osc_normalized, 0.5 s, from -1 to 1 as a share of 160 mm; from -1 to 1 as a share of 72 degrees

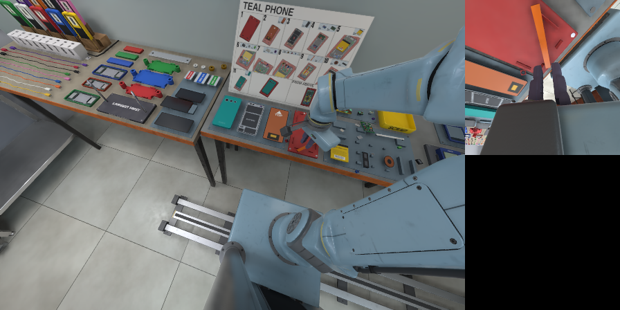R 342 59 871, -2 -6 -100, -70 -71 6, 14. Base. Camera 0 204 1310, 44 14 -89, 31 -95 0

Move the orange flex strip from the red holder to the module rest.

[0.114, -0.122, -0.105, 0.007, 0.002, 0.000, 0.62, 0.000, 0.000, 0.000]
